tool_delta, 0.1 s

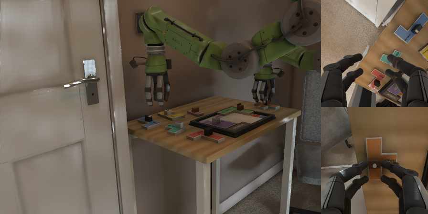R 458 327 1266, 0 100 0, -78 0 -63, 26, tips 18 -21 146, 18 21 147, -18 21 147, -18 -22 147. L -17 225 924, 0 100 0, 24 0 97, 51, tips 18 34 147, 18 -33 146, -18 -33 146, -18 33 146. Base. Camera 1162, -1 26 97, 100 5 0

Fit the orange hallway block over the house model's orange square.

R500500505500500500480t500509499i500489499m500489499r500511499 L500500500500500500499t500500500i500500500m500500500r500500500 B500500500
